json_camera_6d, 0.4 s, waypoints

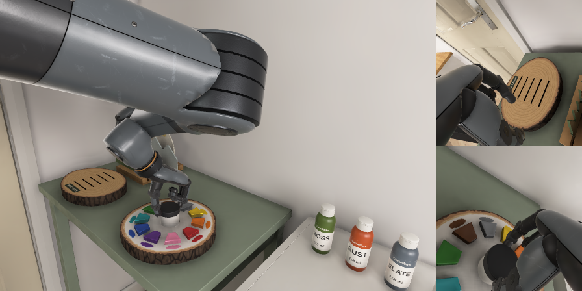R -118 155 699, -4 94 33, 83 -15 53, 32, tips 16 11 123, 26 74 125, 6 45 64, -14 43 57. L -277 -19 881, -3 95 33, 97 -4 23, 24, tips 16 -19 123, 26 -74 125, 6 -44 75, -13 -40 66. Camera 453, 3 -94 -33
{"right": {"position": [-0.118, 0.155, 0.699], "rotation": [-0.550, -0.295, 0.781, 0.834, -0.146, 0.532], "gripper": 0.032, "thumb": [0.016, 0.011, 0.123], "index": [0.026, 0.074, 0.125], "middle": [0.006, 0.045, 0.064], "ring": [-0.014, 0.043, 0.057]}, "left": {"position": [-0.277, -0.019, 0.881], "rotation": [-0.230, -0.324, 0.918, 0.973, -0.044, 0.228], "gripper": 0.024, "thumb": [0.016, -0.019, 0.123], "index": [0.026, -0.074, 0.125], "middle": [0.006, -0.044, 0.075], "ring": [-0.013, -0.040, 0.066]}}

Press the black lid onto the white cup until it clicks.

{"right": {"position": [-0.118, 0.166, 0.703], "rotation": [-0.551, -0.295, 0.781, 0.834, -0.147, 0.532], "gripper": 0.016, "thumb": [0.019, 0.031, 0.121], "index": [0.024, 0.054, 0.120], "middle": [0.006, 0.045, 0.063], "ring": [-0.013, 0.043, 0.057]}, "left": {"position": [-0.277, -0.019, 0.881], "rotation": [-0.230, -0.324, 0.918, 0.973, -0.044, 0.229], "gripper": 0.024, "thumb": [0.016, -0.019, 0.123], "index": [0.026, -0.074, 0.125], "middle": [0.006, -0.043, 0.075], "ring": [-0.013, -0.040, 0.066]}}
